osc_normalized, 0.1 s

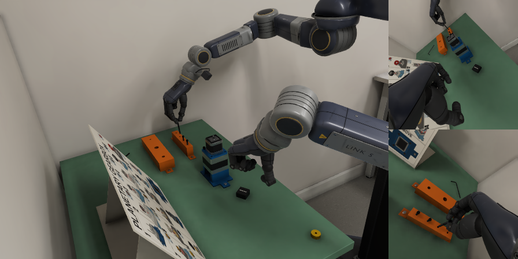R 501 -486 114, 0 -1 -100, 100 1 0, 0, tips 15 40 125, 24 57 125, 6 52 125, -10 41 63, -21 40 58. L 510 1 171, 0 0 -100, -10 100 0, 27, tips 16 -18 107, 16 -76 108, 6 -44 74, -10 -40 66, -22 -39 60. Base. Camera 845 470 607, -34 -81 -47, -90 43 -9

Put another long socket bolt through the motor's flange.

[0.000, 0.000, 0.000, 0.000, 0.000, 0.000, 1.00, 0.000, 0.000, 0.000, 0.000, 0.000, 0.000, 0.000, 0.000, 0.000, 0.000, 0.000, 0.000, 0.000, 0.000, 0.000, 0.000, 0.000, 0.000, 0.000, 0.000, 0.000, 0.44, 0.000, 0.000, 0.000, 0.000, 0.000, 0.000, 0.000, 0.000, 0.000, 0.000, 0.000, 0.000, 0.000, 0.000, 0.000, 0.000, 0.000, 0.000]
